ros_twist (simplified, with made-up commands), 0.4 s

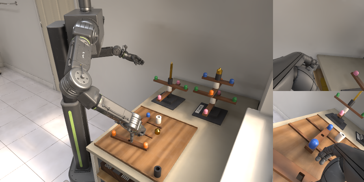R 293 -389 35, -15 2 -99, 54 84 -7, 47, tips 12 9 104, 20 69 105, 5 69 105, -8 33 56, -17 32 50. L 370 258 200, 61 -61 -51, -63 -76 15, 81, tips 13 10 103, 18 -89 104, 3 -90 105, -11 -90 102, -24 -88 86. Base. Camera 257 -1151 742, 5 87 -49, 100 -6 -1

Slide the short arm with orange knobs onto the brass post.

right_twist: {linear: {x: -0.045, y: -0.033, z: 0.064}, angular: {x: 0.30, y: 0.17, z: 0.05}}
right_gripper: {position: 0.047}
right_thumb: {thumb_x: 0.000, thumb_y: 0.000, thumb_z: 0.000}
right_index: {index_x: 0.000, index_y: 0.000, index_z: 0.000}
right_middle: {middle_x: 0.000, middle_y: 0.000, middle_z: 0.000}
right_ring: {ring_x: 0.000, ring_y: 0.000, ring_z: 0.000}
right_little: {little_x: 0.000, little_y: 0.000, little_z: 0.000}
left_twist: {linear: {x: 0.000, y: 0.000, z: 0.000}, angular: {x: 0.00, y: 0.00, z: 0.00}}
left_gripper: {position: 0.081}
left_thumb: {thumb_x: 0.000, thumb_y: 0.000, thumb_z: 0.000}
left_index: {index_x: 0.000, index_y: 0.000, index_z: 0.000}
left_middle: {middle_x: 0.000, middle_y: 0.000, middle_z: 0.000}
left_ring: {ring_x: 0.000, ring_y: 0.000, ring_z: 0.000}
left_little: {little_x: 0.000, little_y: 0.000, little_z: 0.000}
cmd_vel: {linear: {x: 0.000, y: 0.000}, angular: {z: 0.000}}
